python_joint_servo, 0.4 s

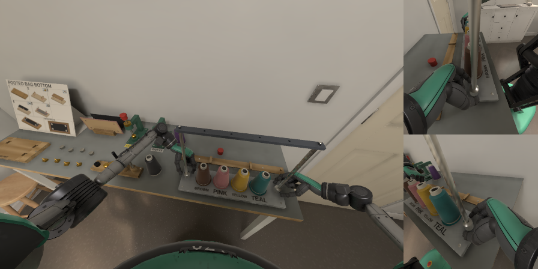R joints -21 47 6 92 110 -55 -27, 352 -303 37, -14 72 -68, 98 20 1, 23, tips 14 20 124, 16 73 126, 7 43 69, -10 41 60, -21 39 55. L joints 36 24 -39 67 86 -91 -49, 398 97 43, -55 -9 -83, -16 99 0, 23, tips 15 -20 125, 15 -74 125, 6 -43 69, -10 -41 60, -22 -40 54. Torso joints 384. Base. Head 4 44. Camera 89 6 595, 71 5 -71, 7 -100 0
right.servo_j([-0.361, 0.828, 0.103, 1.606, 1.918, -0.957, -0.469])
right.gripper.move(0.023)
right.move_thumb(0.014, 0.020, 0.124)
right.move_index(0.016, 0.073, 0.126)
right.move_middle(0.007, 0.043, 0.069)
right.move_ring(-0.010, 0.041, 0.060)
right.move_little(-0.021, 0.039, 0.055)
left.servo_j([0.623, 0.415, -0.673, 1.166, 1.502, -1.589, -0.856])
left.gripper.move(0.023)
left.move_thumb(0.015, -0.020, 0.125)
left.move_index(0.015, -0.074, 0.125)
left.move_middle(0.006, -0.043, 0.069)
left.move_ring(-0.010, -0.041, 0.060)
left.move_little(-0.022, -0.040, 0.054)
torso.move(0.384)
base.move(0.000, 0.000, 0.000)
head.move(0.069, 0.768)

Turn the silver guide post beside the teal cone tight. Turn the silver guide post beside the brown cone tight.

right.servo_j([-0.370, 0.878, 0.167, 1.596, 1.962, -1.013, -0.456])
right.gripper.move(0.041)
right.move_thumb(0.014, 0.008, 0.124)
right.move_index(0.015, 0.086, 0.125)
right.move_middle(0.006, 0.043, 0.074)
right.move_ring(-0.010, 0.039, 0.064)
right.move_little(-0.022, 0.040, 0.057)
left.servo_j([0.520, 0.477, -0.619, 1.307, 1.493, -1.474, -0.730])
left.gripper.move(0.024)
left.move_index(0.015, -0.073, 0.125)
left.move_middle(0.006, -0.044, 0.074)
left.move_ring(-0.010, -0.040, 0.065)
left.move_little(-0.021, -0.040, 0.059)
